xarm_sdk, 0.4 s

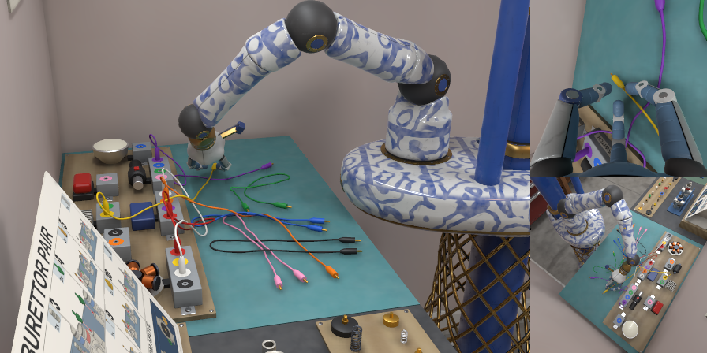R 539 -87 858, -3 -74 -67, 2 67 -74, 24, tips 0 -20 147, 18 10 147, -17 10 146. Base. Camera 351 1390 1476, 4 -91 -41, -100 -4 1
arm.set_servo_cartesian([538.9, -86.6, 858.3, -131.9, -0.4, 177.9])
arm.set_gripper_position(144)
arm.move_thumb(0.0, -19.9, 146.7)
arm.move_index(17.6, 10.0, 146.7)
arm.move_middle(-17.4, 9.7, 146.2)
base.move(0.0, 0.0, 0.0)

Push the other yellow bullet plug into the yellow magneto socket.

arm.set_servo_cartesian([540.0, -103.2, 831.5, -132.4, 0.0, 177.4])
arm.set_gripper_position(146)
arm.move_thumb(0.0, -20.1, 146.9)
arm.move_index(18.4, 10.5, 146.7)
arm.move_middle(-17.4, 10.4, 146.0)
